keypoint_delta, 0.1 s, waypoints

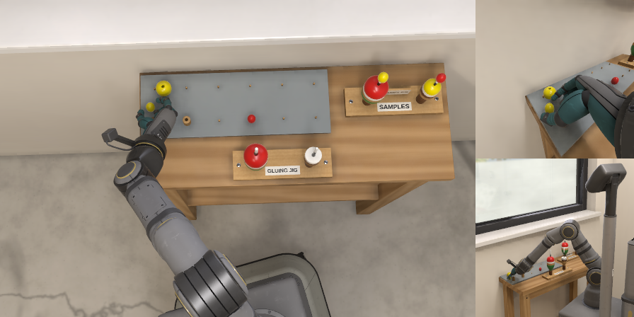R -185 1288 355, -41 72 56, 81 0 58, 19, tips 13 17 105, 13 61 105, 5 37 62. Camera 1318, -1 98 19, 100 1 0

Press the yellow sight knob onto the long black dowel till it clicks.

R499502500507501506496500497t500505500i500495500m500500500
